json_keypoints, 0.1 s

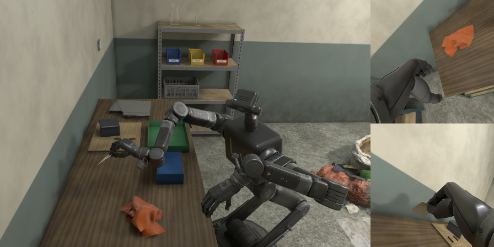R 732 -162 189, 63 -54 -55, 34 -45 83, 0, tips 15 39 124, 21 49 125, 3 51 125, -12 46 121, -27 49 109. L 466 341 179, 3 -1 -100, -98 21 -3, 70, tips 15 -4 125, 21 -90 125, 4 -89 125, -13 -90 122, -28 -92 108. Base. Camera 982 1037 967, -41 -79 -46, -89 44 4
{"right": {"points": [655.6, -96.6, 254.9, 728.3, -157.3, 180.5, 735.1, -166.2, 197.1], "thumb": [14.8, 39.2, 123.9], "index": [21.2, 49.3, 125.2], "middle": [3.5, 50.8, 124.6], "ring": [-11.9, 46.4, 121.1], "little": [-27.2, 48.7, 109.5]}, "left": {"points": [462.7, 342.3, 298.8, 422.3, 350.7, 177.4, 510.7, 332.1, 180.3], "thumb": [14.9, -3.9, 124.6], "index": [21.4, -89.6, 125.3], "middle": [4.1, -89.2, 125.2], "ring": [-13.0, -89.7, 121.7], "little": [-27.9, -91.6, 108.0]}, "base": [0.0, 0.0, 0.000]}

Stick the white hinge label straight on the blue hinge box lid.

{"right": {"points": [637.0, -51.8, 255.1, 716.6, -103.9, 181.3, 724.2, -112.0, 197.9], "thumb": [16.5, 47.7, 121.1], "index": [20.9, 47.2, 124.2], "middle": [4.1, 46.3, 122.1], "ring": [-11.9, 46.3, 121.1], "little": [-27.1, 48.7, 109.4]}, "left": {"points": [462.9, 341.9, 298.9, 422.6, 350.4, 177.5, 510.7, 331.9, 180.4], "thumb": [15.1, -4.6, 124.7], "index": [21.3, -90.1, 125.5], "middle": [4.1, -89.0, 125.2], "ring": [-12.9, -89.9, 121.7], "little": [-28.0, -90.9, 108.1]}, "base": [-0.1, 0.0, 0.000]}
